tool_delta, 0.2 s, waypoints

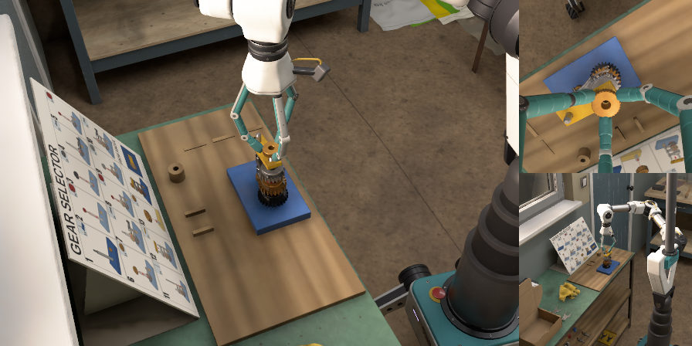R -6 738 748, 0 100 -1, -63 -1 -78, 26, tips 0 -19 198, 17 10 199, -16 9 199. Base. Camera 911, -3 73 68, 100 4 0

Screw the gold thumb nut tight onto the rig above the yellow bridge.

R500500511501500500486t500510497i485491494m514492495 B500501500
